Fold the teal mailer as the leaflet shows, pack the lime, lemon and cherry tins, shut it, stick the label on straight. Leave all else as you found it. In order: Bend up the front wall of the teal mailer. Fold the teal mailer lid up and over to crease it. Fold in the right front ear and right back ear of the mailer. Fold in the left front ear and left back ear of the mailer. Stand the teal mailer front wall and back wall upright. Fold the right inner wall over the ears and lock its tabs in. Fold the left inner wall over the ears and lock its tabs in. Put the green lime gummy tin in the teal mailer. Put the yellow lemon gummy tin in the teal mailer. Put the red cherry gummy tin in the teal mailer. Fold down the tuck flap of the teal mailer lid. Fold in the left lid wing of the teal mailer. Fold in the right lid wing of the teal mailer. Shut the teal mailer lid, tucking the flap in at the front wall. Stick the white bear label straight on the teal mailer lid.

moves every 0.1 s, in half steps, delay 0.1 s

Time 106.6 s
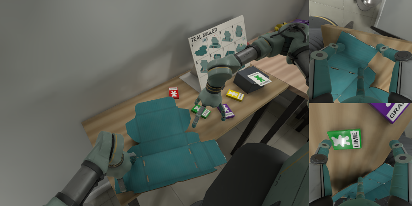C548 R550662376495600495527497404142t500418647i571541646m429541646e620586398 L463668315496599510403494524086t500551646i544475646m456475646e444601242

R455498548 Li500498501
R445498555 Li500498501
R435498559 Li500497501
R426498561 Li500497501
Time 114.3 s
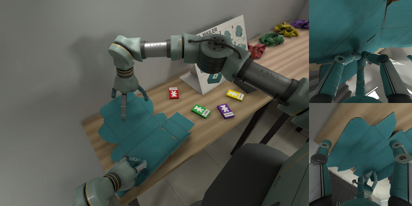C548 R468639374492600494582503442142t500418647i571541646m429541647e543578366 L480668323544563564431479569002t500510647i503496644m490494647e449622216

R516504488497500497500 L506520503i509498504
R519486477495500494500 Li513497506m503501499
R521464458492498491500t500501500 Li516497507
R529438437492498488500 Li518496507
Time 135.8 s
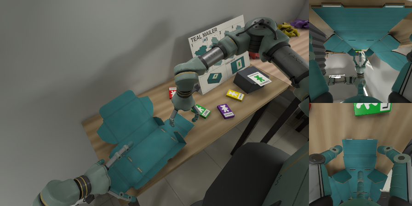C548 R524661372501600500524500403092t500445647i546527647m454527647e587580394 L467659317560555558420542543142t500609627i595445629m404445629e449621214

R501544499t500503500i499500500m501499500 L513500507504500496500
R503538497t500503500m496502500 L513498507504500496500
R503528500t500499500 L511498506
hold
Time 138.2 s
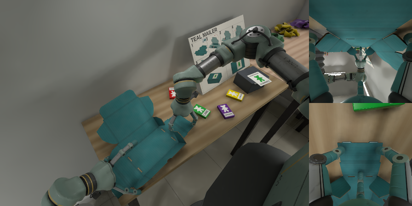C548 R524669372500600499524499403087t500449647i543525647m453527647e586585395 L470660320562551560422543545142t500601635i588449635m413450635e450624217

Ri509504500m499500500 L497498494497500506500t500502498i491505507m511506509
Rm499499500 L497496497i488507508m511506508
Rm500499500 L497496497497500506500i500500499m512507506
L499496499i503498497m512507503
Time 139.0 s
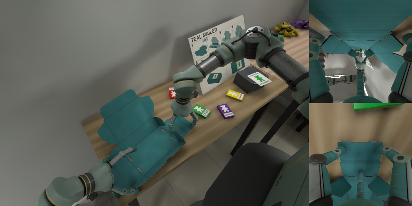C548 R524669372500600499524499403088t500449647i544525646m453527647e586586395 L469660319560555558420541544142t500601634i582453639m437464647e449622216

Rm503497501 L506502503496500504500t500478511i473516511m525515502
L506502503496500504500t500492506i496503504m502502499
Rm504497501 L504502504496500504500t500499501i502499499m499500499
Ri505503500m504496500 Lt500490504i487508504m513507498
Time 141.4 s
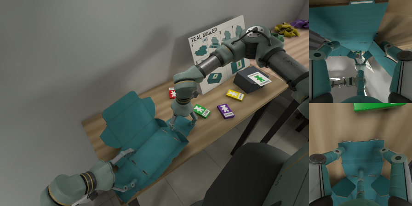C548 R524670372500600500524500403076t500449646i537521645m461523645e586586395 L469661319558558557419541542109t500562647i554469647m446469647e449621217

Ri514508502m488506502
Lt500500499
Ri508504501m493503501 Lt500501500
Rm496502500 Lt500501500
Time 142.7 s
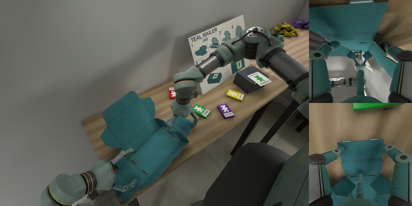C548 R524670372500600499524499403094t500449646i550527646m449527646e586586395 L469661319558559556419541542109t500563647i554469647m446469647e449621217

Ri490500501m512498501
Ri489499501m513498500
Ri489499501m512497500 L500496497t500508500i506496500m494496500
Rm511497500 L495494491t500519499i513492500m487492500
Rt500501500i490498501 L489492486t500523497i519489497m481489497
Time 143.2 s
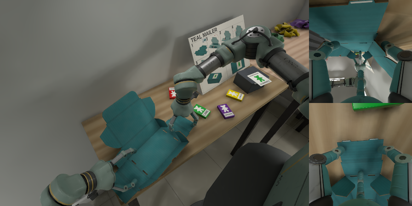C548 R524669371500600500524500403089t500448647i547527646m455526646e586586395 L469661319558559556419541542113t500565647i556468647m444468647e449621217

Rm508498501 L486492483t500520493i521488491m478487491
Ri490498501m507498501 L491492484500498500500t500520488i523487486m477487486
L502492487500490500500t500522483i522487484m478487484
Rt500501500i490497501 L516492488500486500500t500515488
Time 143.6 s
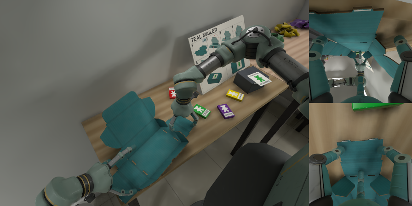C548 R524669371500600500524500403086t500449647i545527646m458526646e586586395 L467660317558559556419540542142t500593640i580453640m419454640e449620215

Rm505498501 L529492487t500508493
Rm504498501 L533494488500492500500i503499498
Ri489497501 L536496494m499499499
Rm503498501 L531498498
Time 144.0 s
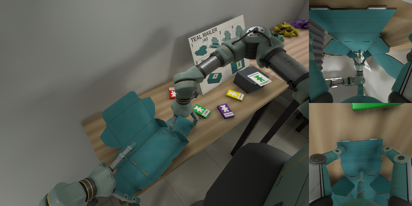C548 R524669371500600500524499403085t500449647i545526646m458525646e586586395 L470659315555559560416540537142t500608627i595445629m405445629e449619211

hold
Rm503498501
hold
Rm502499502
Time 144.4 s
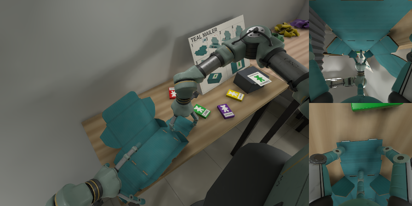C548 R524669371500600499524499403085t500449647i545526647m458525646e586586395 L473659314554559560416540536142t500609627i596445628m405445629e450620209

Ri489497501
hold
Rm501499501
Rm500499501
Ri490496500
hold
Rm499499501 L500498503
Rm499499500
Rm499500500
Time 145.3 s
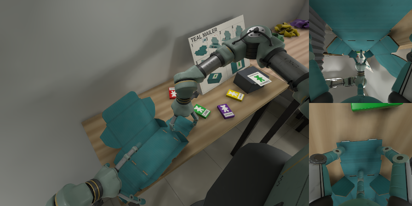C548 R524669371500600499524499403084t500449647i544526647m458525647e586586395 L474659315554559560416541536142t500609627i596445628m405445629e450620209

Ri490496499m499500500
hold
Rm498500501
Rt500499500
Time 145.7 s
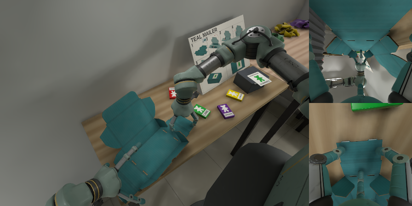C548 R524669371500600500524500403082t500450647i541525646m457525646e586586395 L473659315554559560416541536142t500609627i596445628m405445629e450620210

Ri495498501
Ri496498501 L508496509
R503518503i497498501m497500501 L516494520
L525492529
Rt500499500i498499501 L527492532
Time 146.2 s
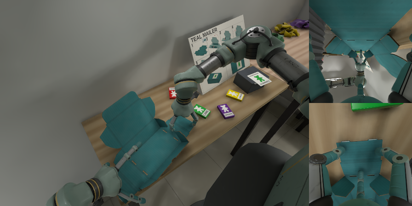C548 R524669371500600500524500403082t500449647i540524646m457525646e586586395 L474659316554559560416541536142t500609627i596445628m405445629e450620210

Ri499499502m496500502 L525492529
Ri500499502 L522494523
Rm495500502 L515494516
R504520502i501499501
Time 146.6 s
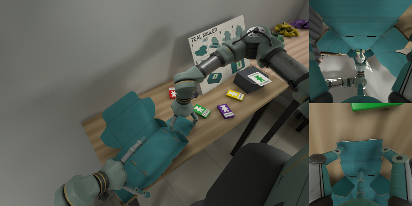C548 R524669371500600499524499403082t500449647i540525646m458525646e586586395 L478658320554559560416541536142t500609627i596445628m405445629e449621214

Ri502500501m494500501
L503498503
Ri503500501m493500501
Ri504500502
Rm492500501 Lt500498502i497501502m502502502
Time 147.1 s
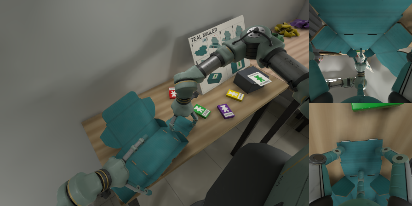C548 R524669371500600499524499403083t500449647i541525646m458525647e586586395 L479658321554559560416541536142t500609627i596445628m405445629e449621216

Ri505501502 L500498500499500501500t500489509i489506508m511506508
Ri506501502m491500501 L497498497497500503500t500488509i489506508m511507508
L497498497496500504500t500503498i503499498m510506508
Ri507501501m490500501 L497500497494500505500m509505507
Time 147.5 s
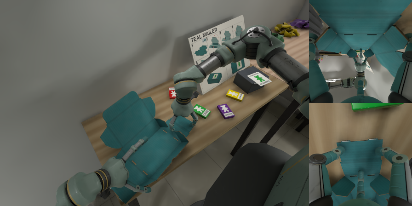C548 R524669371500600499524499403082t500449647i541524646m458525647e586586395 L478658321554560560416540536142t500600634i587449635m414451636e449620216

Ri508502501 L499500499494500505500t500507494i506497495m511506508
L499498496494500505500m512507508
Ri509502501m489500500 L497498497494500505500m511506505
L497496497t500501499m510506502
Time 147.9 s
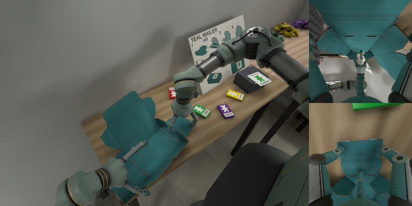C548 R524669371500600499524499403084t500449647i542525646m456525647e586586395 L478658320552563558415539535142t500608628i594446630m427458645e448619216

Ri509502501 L499496499496500504500m510506501
Rt500501500i509502502 L500496497494500505500m511506500
Ri510502502m495500501 L501498499494500505500m510506500
Rm497500501 L503500500494500505500t500491506i488507509m513508503
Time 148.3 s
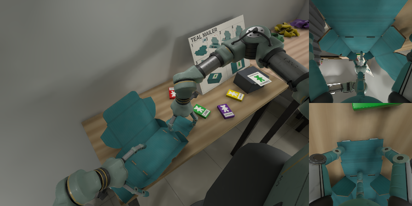C548 R524669371500600499524499403087t500449647i542525646m451526646e586586395 L477658319550565556414538534142t500609627i593446630m441466647e448618216

Ri510502501m498500501 L503502503494500505500t500498501i498501501m501501500
Ri511502501m499500501 L506502503494500505500t500492507i492504505m500500499
Rm500500501 L506502503494500505500t500490509i492505506
Rm501500501 L504502502494500505500t500489509i491505507
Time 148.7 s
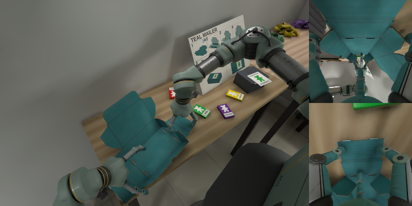C548 R523669371500600499524499403088t500449647i543525646m451526646e586586395 L477658319549568554413536532142t500602633i586450635m446469647e447617217

Rm501500501 L503502503494500505500t500500499i489506508
Ri511502501m502499501 Lt500489505i486508507m518510500
Rm503499501 L504502504496500504500t500475509i467519509m537521494
Lt500463511i453527505m547527485
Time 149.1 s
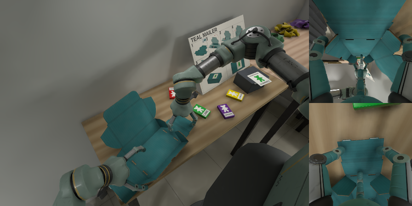C548 R523669371500600499524499403087t500449647i544525646m452526647e586586395 L477659319547571552412535532135t500591640i572458644m455474647e447616218

Rm504499501 Lt500471506m533519487
Rm504499501 Lt500468502i459524491m527516483
Ri510503501m505499501 Lt500467496i476515491m515509494
Lt500475495i489506494m506503503
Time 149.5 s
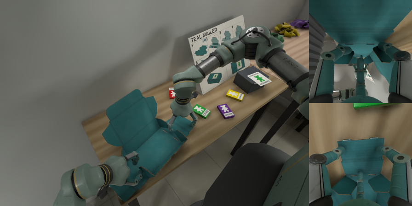C548 R523669371500600499524499403087t500449647i544525646m453526647e586586395 L477659320546572552411534531047t500557649i529483647m496498632e447616219

Rm506499501 Lt500490497i505496501m497498510
Lt500512502i520488506m475485516
Rm507498501 Lt500518503i522487506m456475513
Lt500517502i519489503m460477507
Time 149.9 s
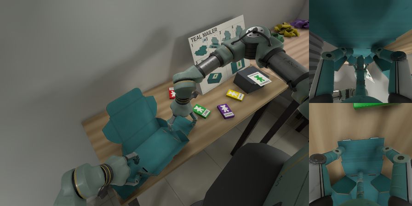C548 R523669371500600499524499403088t500449647i544525646m453526647e586586395 L477659320546572552411535531042t500541646i529484646m489494644e447616219

Ri510503502m508498501 Lt500512500i513492500m473484501
Rm508498500 Lt500509500i509494500m486492499
Rm509498500 Li506495499m492496499
Lt500505500i505496500m495497500
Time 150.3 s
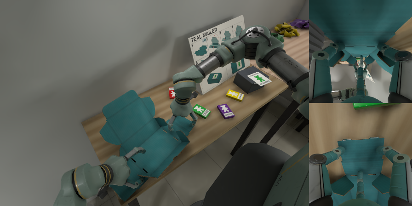C548 R523669371500600499524499403087t500449647i544525647m455526647e586586395 L477659320546572552411534531091t500555647i546475648m454474648e447616219

Lt500481499i483508499m524514503
Li482509499m546527498
Rm506498500 Lt500489499i490505499m539522497
Lt500518500i516491500m490494499
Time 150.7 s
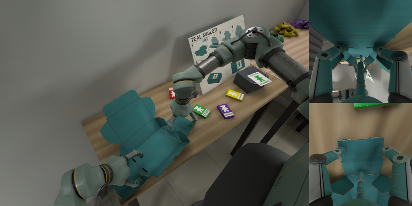C548 R523669371500600499524499403085t500449647i544525647m457526647e585586395 L477659320546572552411534531052t500540647i534480647m482490650e447616219

Lt500521500i519489500m460477498
Ri510504501
Rm504498500 Lt500501500i501498500m481489498
Rm503498500 Lt500479500i482510499m526515501
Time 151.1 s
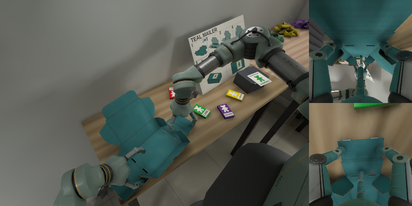C548 R523669371501600499524499403084t500449647i544525647m458526646e585586395 L477659320546572552411534531100t500560647i551471647m453473648e447616219

Ri510504500 Lm546526498
Rm502498501 Lt500490500i491505500m537521498
Lt500518499i515491500m487492499
Lm459477498
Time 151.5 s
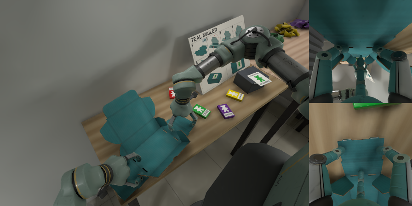C548 R523669371500600499524499403084t500449647i544525646m458526646e585586395 L477659320546572552411535531049t500543647i537480647m489494649e447616219

Rm501498501
Lt500490501i491504500m488493499
Ri510504501 Lt500478500i482510499m533519499
Rm500498501 Lm545526497
